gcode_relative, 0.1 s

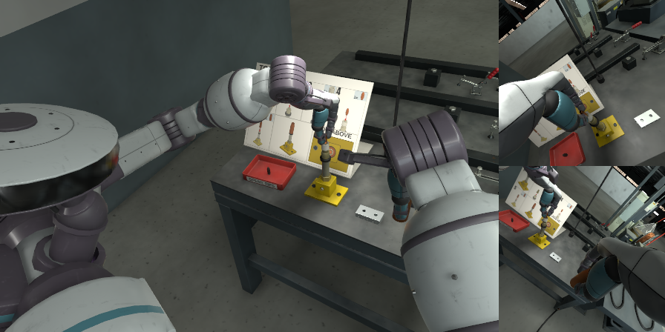R 663 -224 300, 0 0 -100, 90 44 0, 20, tips 22 38 153, 30 81 155, 6 75 155. L 789 111 221, 0 -1 -100, -96 -28 0, 0, tips 21 -44 153, 24 -74 155, 9 -54 93. Camera 199 -498 849, 38 67 -64, 80 -59 -14

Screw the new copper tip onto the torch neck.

T1 G91 G1 X0.0 Y-0.1 Z0.0 A0.0 B0.0 C0.0 S4.1
T2 G91 G1 X-0.2 Y-0.6 Z0.1 A0.1 B-0.1 C4.4 S0.0
T2 M100 (thumb) 0.4 -6.0 -2.1
T2 M100 (index) 1.1 6.1 -2.2
T2 M100 (middle) 0.0 -0.1 -1.4
